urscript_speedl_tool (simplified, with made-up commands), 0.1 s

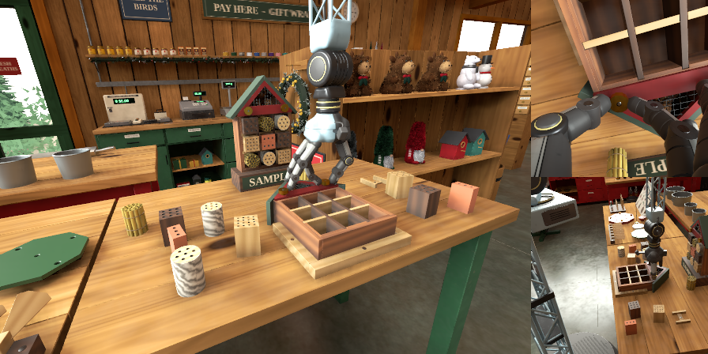R 157 233 642, 0 100 1, -100 0 -9, 20, tips 0 -23 175, 30 102 173, 0 20 178, -30 99 175. Base. Camera 325, -2 33 94, 100 5 0

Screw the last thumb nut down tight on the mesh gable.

speedl(in_tool([-0.006, 0.008, 0.001, -0.03, -0.03, 1.92]), a=5)
rq_move(246)
set_thumb([0.000, 0.000, 0.000])
set_index([0.000, -0.008, 0.009])
set_middle([0.000, 0.000, 0.000])
set_ring([0.000, 0.000, 0.000])
set_base([0.000, 0.000, 0.00])
